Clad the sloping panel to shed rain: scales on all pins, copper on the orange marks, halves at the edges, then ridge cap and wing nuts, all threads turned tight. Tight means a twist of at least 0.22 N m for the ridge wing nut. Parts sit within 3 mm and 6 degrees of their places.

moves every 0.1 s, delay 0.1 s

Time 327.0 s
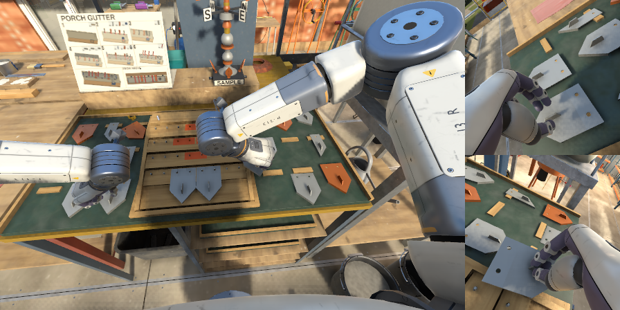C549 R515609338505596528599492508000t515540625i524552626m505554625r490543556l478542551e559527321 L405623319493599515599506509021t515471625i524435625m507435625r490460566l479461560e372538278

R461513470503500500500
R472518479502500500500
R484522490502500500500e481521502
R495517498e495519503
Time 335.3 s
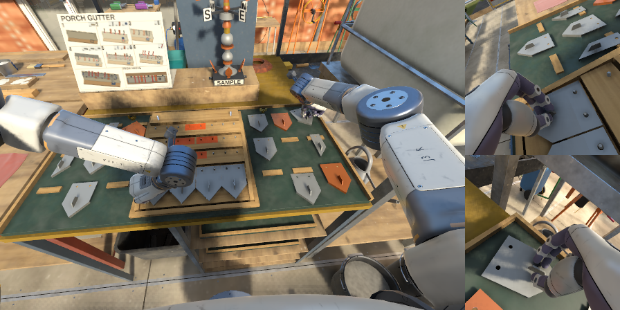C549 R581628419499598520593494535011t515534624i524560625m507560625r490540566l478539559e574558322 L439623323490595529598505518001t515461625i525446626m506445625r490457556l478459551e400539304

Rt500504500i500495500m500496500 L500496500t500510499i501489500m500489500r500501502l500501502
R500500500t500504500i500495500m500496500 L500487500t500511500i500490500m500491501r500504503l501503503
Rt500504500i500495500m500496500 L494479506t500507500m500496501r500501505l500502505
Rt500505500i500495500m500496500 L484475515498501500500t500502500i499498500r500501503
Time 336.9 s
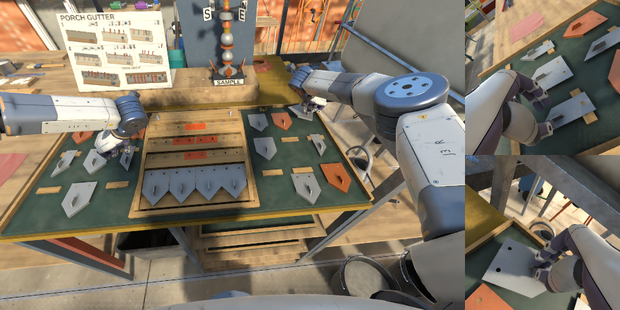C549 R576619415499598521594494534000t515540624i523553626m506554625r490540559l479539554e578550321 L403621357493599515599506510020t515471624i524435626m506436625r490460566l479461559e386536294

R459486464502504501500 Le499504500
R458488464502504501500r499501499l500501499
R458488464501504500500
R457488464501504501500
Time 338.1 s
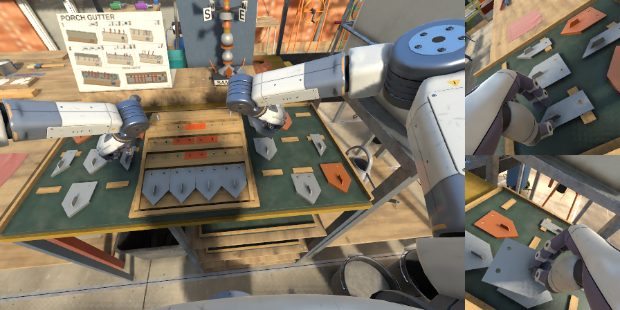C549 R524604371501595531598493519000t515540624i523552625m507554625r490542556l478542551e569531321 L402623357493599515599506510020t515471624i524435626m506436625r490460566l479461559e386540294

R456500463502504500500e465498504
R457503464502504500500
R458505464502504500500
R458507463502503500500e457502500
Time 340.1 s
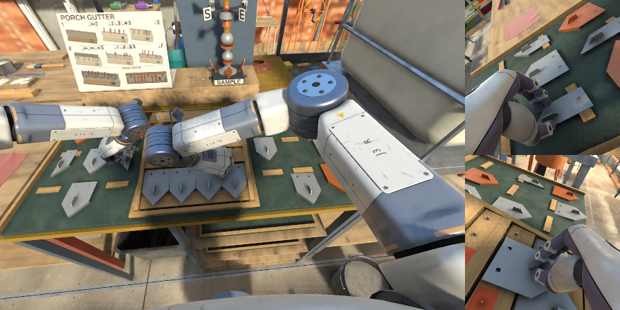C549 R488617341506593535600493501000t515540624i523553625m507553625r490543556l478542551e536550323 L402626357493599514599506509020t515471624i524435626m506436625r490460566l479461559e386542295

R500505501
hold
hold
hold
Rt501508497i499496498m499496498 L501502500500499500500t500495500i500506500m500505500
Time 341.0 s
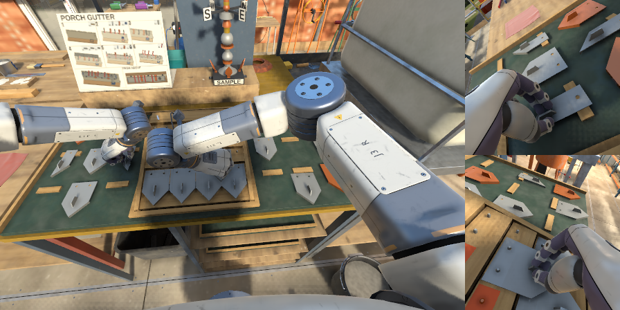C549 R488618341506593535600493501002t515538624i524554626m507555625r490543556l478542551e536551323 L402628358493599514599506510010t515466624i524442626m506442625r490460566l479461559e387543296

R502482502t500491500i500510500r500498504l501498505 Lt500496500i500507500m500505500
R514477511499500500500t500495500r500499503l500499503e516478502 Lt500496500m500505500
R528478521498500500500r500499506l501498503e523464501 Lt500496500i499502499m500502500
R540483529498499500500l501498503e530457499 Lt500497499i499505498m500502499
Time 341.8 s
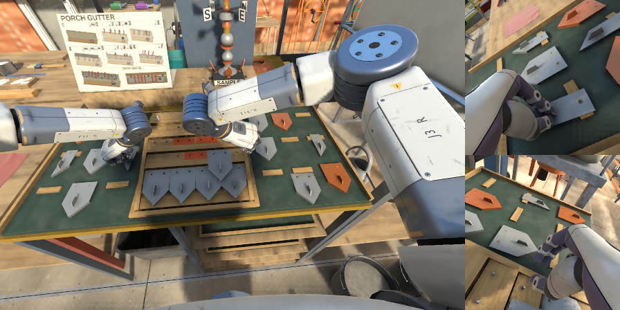C549 R510607357505595531600494503020t515530624i523564625m507564625r490540565l479538558e552534323 L402628357493599514599505510000t514463624i524451625m506449624r490460564l479461557e387543296

R546498535498499500500 L499499500r500500497l501500498
R547501535498499500500l500501501 L499490500t503483494l500500498
R547502535498499500500 L502478500t503482493r500500497l500500498
R547503535498499500500l500501501 L512466499
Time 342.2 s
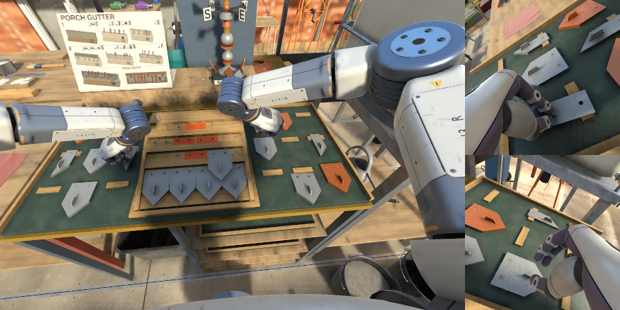C549 R529607371504596528600494504020t515530624i523564625m507564625r490540566l479539559e567532321 L403626357494599514599505510000t514463624i524451625m506448625r491460560l479460555e387542295

R547503535498498500500 L522458497501500501500r500499497l500499498
R548504535498498500500e522510497 L532457495
R548504535498499500500 L538460494501500501500
R548504536498499500500 L543469494502500501500i498505498r499499499l500499498
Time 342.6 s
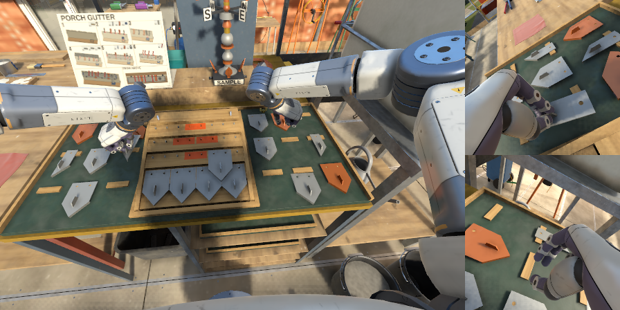C549 R550609387504597524600494507020t515530624i523564625m507564625r490540566l478539559e579536319 L414608356493598516599506510000t514462624i524451625m506448625r491459557l479459552e389533296

R547503536498499500500 L547478493
R546503535498499500500 L551490492502500500500
R544505533498499499500 L554497492503500500500r500499499e537491520
R535513526498499499500 L555502492503500500500e543489520
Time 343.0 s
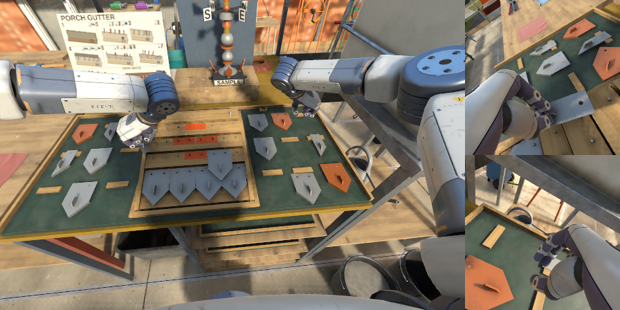C549 R567610399503598521600495508020t515530624i523564625m507564625r490540566l478539559e581539319 L431603353492598519599506510000t514462624i523451625m506448625r490458557l478458551e397531300

R523520518 L555503492502500501500e545491519
R510517508 L555505492502500501500e549491517
L554505492502500500500e550494515
L554505491503499500500e548500513
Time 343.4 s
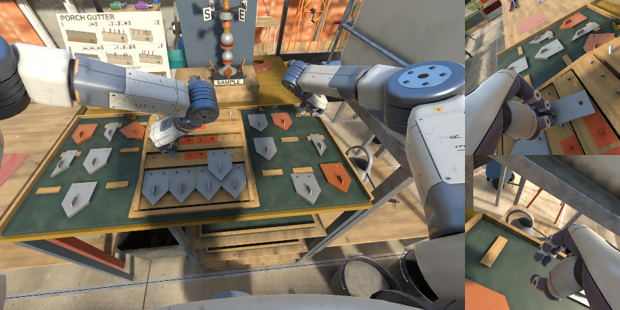C549 R575616405504598519599494509020t515530624i523564625m507564625r490540566l478539559e579545320 L454604350491597522599507510000t514462624i523451625m506448625r490458556l478458551e415527308

R499499500 L554505491503500500500
L555506491503500500500
L556506492502500500500e544517508
L555505492502500501500e541530508
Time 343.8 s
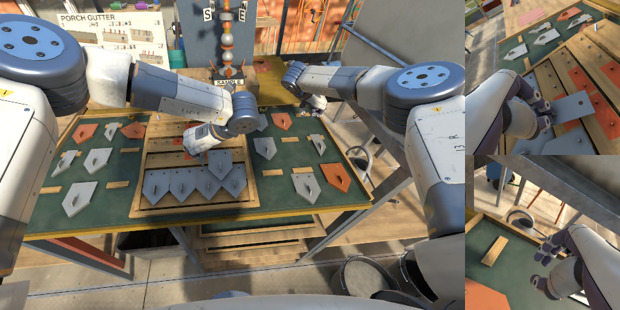C549 R575616405504598520599494509020t515530624i523564625m507564625r490540566l478539559e579545320 L476606347490596526599507511000t514462624i523451625m506448625r490458556l478458551e434529312

L555505492503500501500e540541507
L554506492e541535502
L550508493503500500500e545522497
L537515496e536519496
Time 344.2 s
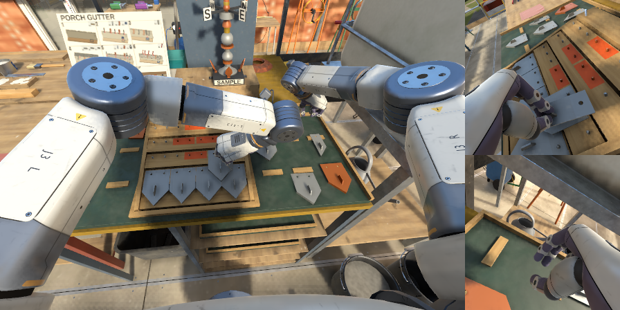C549 R575615405504598520599494509020t515530624i523564625m507564625r490540566l478539559e579545320 L498608343489595529599508512000t514462624i523451625m506448625r490458556l478458551e451541315

L521521499e520521497
L508517501e508517499
L502508501
L499500501i499504498r500499500
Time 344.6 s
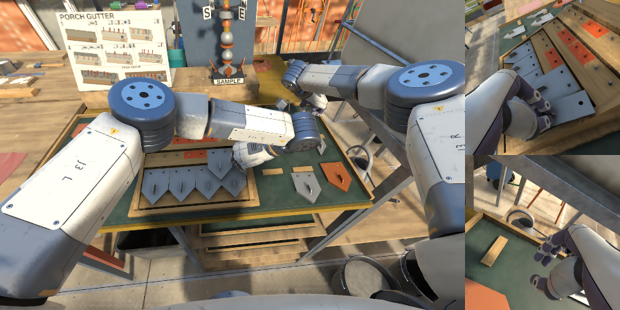C549 R575615405504598520599494509020t515530624i523564625m507564625r490540566l478539559e579545320 L506615343489595530599508512000t514462624i523451625m506448625r490458556l478458551e462550313

hold
hold
L499501499500497499500
L498502499500493497500
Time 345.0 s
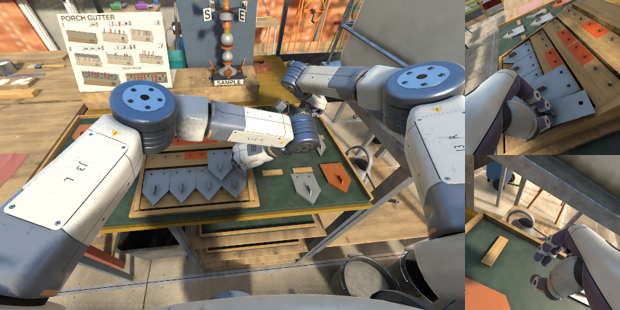C549 R575616405504598520599494509020t515530624i523564625m507564625r490540566l478539559e579545320 L505615343489595531599508512000t514462624i523451625m506448625r490457556l478458551e461550313

L497502498500491496500
L497502498500492496500
L498504499500495498500
L499507501
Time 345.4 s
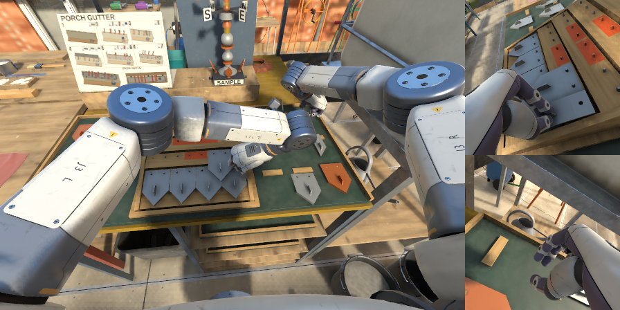C549 R575616405504598520599494509020t515530624i523564625m507564625r490540566l478539559e579545320 L505616342490595529597503522000t514462624i523451625m506448625r490457556l478458551e460551314

L500509502
L500508501e501510500
L500505500e500507500
hold
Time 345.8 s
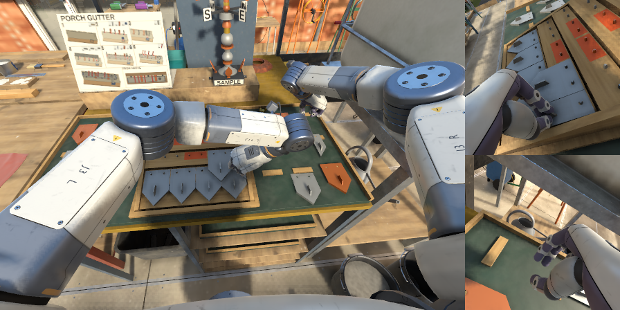C549 R575616405504598520599494509020t515530624i523564625m507564625r490540566l478539559e579545320 L504619343490595529597503523000t514462624i523451625m506448625r490457556l478458551e460554314

hold
hold
Lt502491497i500502500m500503499
Lt500501500i500499500m500501500
Lt500502500i500498500m500498500
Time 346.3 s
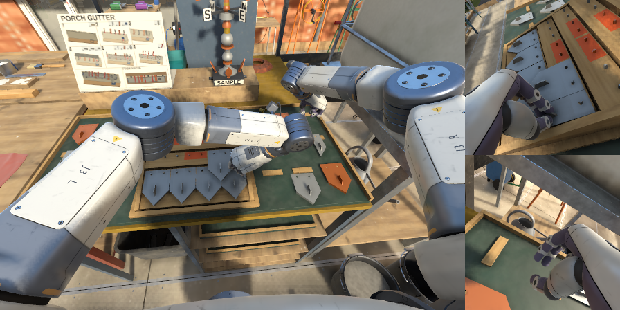C549 R575616405504598520599494509020t515530624i523564625m507564625r490540566l478539559e579545320 L504619343490595529597503523000t514463624i524450626m506448625r490457556l478458551e460554314

Lt500504500i500496500m500495500
Lt501509500i500487501m500488500r500501502l500501501
Lt501511500i500485501m500487501r500500504l500502505
Lt501511500i500491500m500488501r500501504l500501504
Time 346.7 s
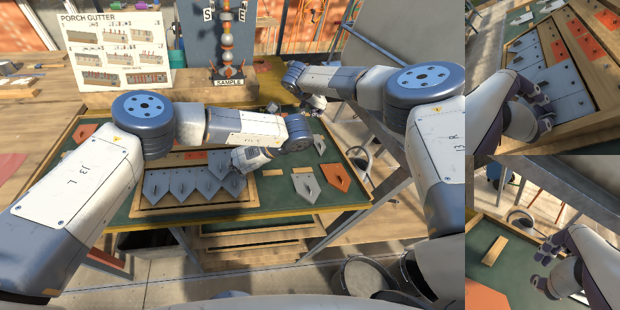C549 R575616405504598520599494509020t515530624i523564625m507564625r490540566l478539559e579545320 L504619343490595529597503523012t514468624i523442626m506440624r490457557l478459551e460554314

Lt501504500m501496501r500503504l501502504
Lt501498500r500503504l501501504
Lm500502500r500501505l501501504
R489499499 L500496501t500497501m500503500
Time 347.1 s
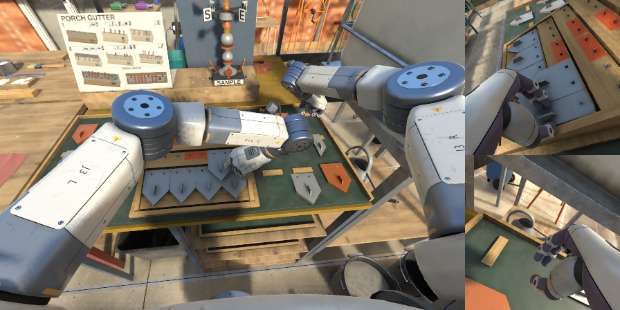C549 R575616405504598520599494509020t515530624i523564625m507564625r490540566l478539559e579545320 L504619343490595529597503523025t515474624i523436626m507433625r490460563l479461557e460554314

R470497497 L500487501t500497501r500500502e499488501
R454495496 L490480501499500500500t500498500r500500501
R448493495 L472477501e471476504
R447493495500500500500 L454483502499501500500
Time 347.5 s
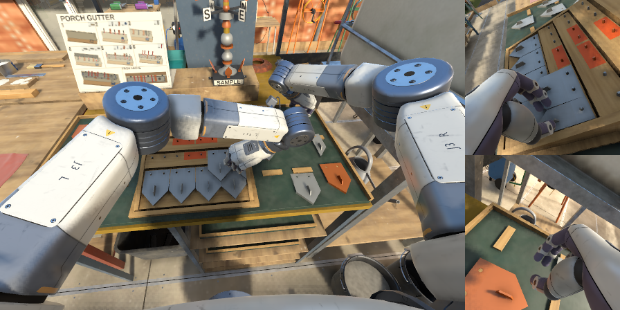C549 R562614404504598520599494509020t515530624i523565625m507564625r490540566l478539559e574545322 L502614343490595528597503523020t515471625i523436626m506436625r490460566l479461559e458550314

R447493495 L444490503498502500500e450478503
R448494495 L440496504e450469498
R449495495 L440497504498501500500e453467494
R457501495 L440497503498501500500e452475491
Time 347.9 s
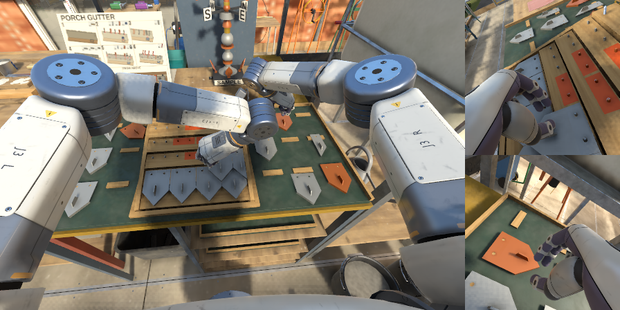C549 R539612402504598520599494509020t515530624i523565625m507564625r490540566l478539559e558545324 L477610344491596527598504521020t515471624i523436626m506436625r490460566l479461559e435537314

R469512496 L440498503498501500500e451484489
R483517498 L440498503498501500500e455478485
L441497504498502500500e458480483
L441497504498502501500e456486481
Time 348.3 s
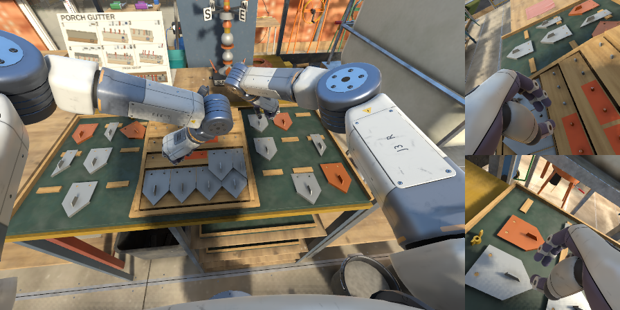C549 R530616401504598520599494509020t515530624i523565625m507564625r490540566l478539559e551548324 L456609345492596525598504519020t515471624i523436626m506436625r490460566l479461559e421531311

R501500500 L441497503498501501500e455493479
L439498503498501500500e454496476
L439498503498501500500e454502474
L440500503498501501500
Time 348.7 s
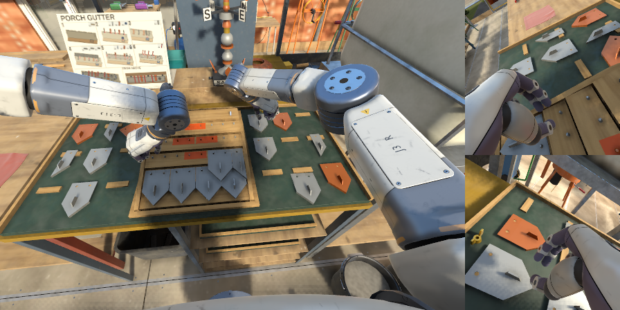C549 R530616401504598520599494509020t515530624i523565625m507564625r490540566l478539559e550548324 L431608347492597522598504517020t515471624i523436626m506436625r490460566l479461559e402527302

L441502503498501501500
L441504504499502500500
L441506504499502500500
L440508503498501501500e468515472
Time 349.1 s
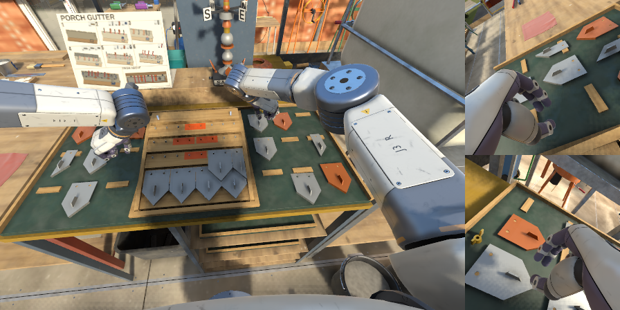C549 R530616401504598520599494509020t515530624i523565625m507564625r490540566l478539559e550548324 L407609348493598520599505514020t515471624i523436626m506436625r490460566l479461559e386528291

L440508503498501501500e469522472
L440508503e472523472
L440508504499501500500e477520474
L440508504499502501500
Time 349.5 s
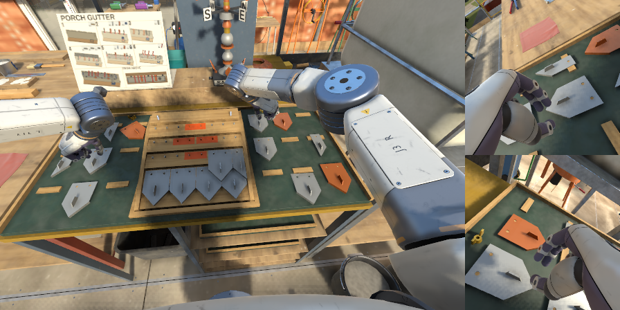C549 R530616401504598520599494509020t515530624i523565625m507564625r490540566l478539559e550548324 L381613350493598517599505513020t515471624i523436626m506436625r490460566l479461559e372538277

L440508503499502501500e485516480
L441507503499502501500e487515481
L441508503499501500500
L448513503499501500500
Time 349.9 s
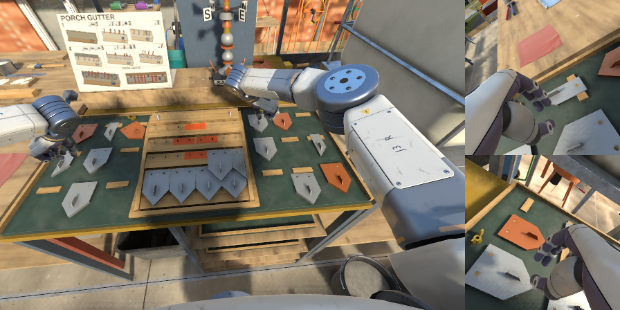C549 R530616401504598520599494509020t515530624i523565625m507564625r490540566l478539559e550549324 L359616351492599515599506510020t515471624i523436626m506436625r490460566l479461559e367542271

L463521503
L480521502
L493512501500500501500
hold
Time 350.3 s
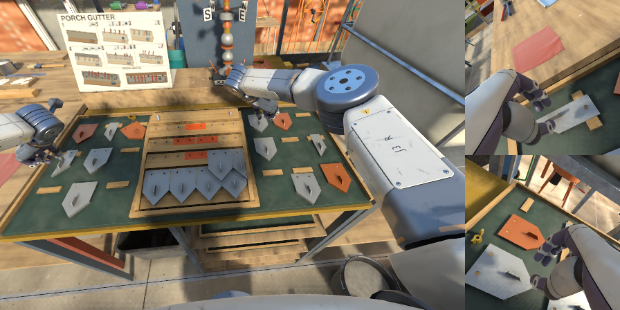C549 R530616401504598520599494509020t515530624i523565625m507564625r490540566l478539559e550549324 L346623352493599514599506509020t515471624i523436626m506436625r490460566l479461559e366546270

L501500500
hold
hold
R501500500 L501500500 B500501500
R503500500 L503500501 B500502500
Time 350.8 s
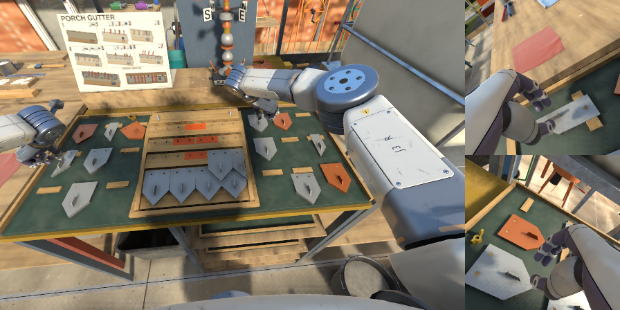C549 R530616401504598520599494509020t515530624i523565625m507564625r490540566l478539559e550549324 L346623352492599514599507509020t515471624i523436626m506436625r490460566l479461559e366547270

R504500500 L504500501 B500504500
R505500500 L506500501 B500505500
R507500501 L507501501 B500506501
R509500501 L508500501 B500508501
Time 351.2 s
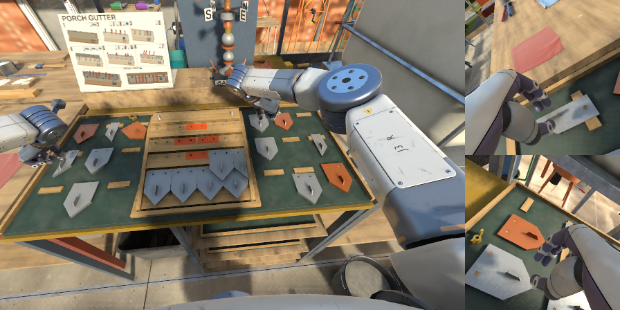C549 R532616401504598520599494509020t515530624i523565625m507564625r490540566l478539559e552548324 L348623352492599514599507509020t515471624i523436626m506436625r490460566l479461559e366547271

R511500501 L510500501 B500510500
R512500501 L511500502 B500511500
R513500501 L513500502500501500500 B500511501
R514500501 L514500502 B500512501
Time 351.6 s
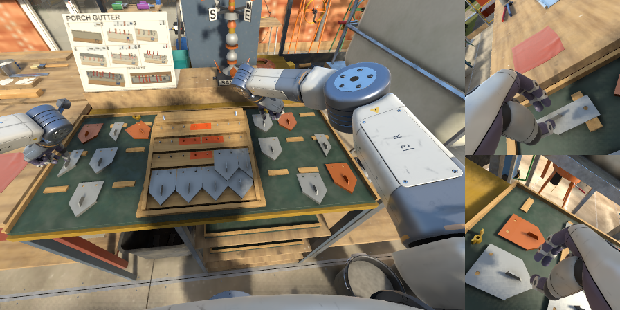C549 R536616401504598520599494509020t515530624i523565625m507564625r490540566l478539559e555548324 L351623352492599515599507509020t515471624i523436626m506436625r490460566l479461559e367546272

R515500501 L516500502 B500513501
R517500501 L517500503 B500514500
R517500501 L516501502 B499515500
R518499501500501500500 L517500503 B499516501
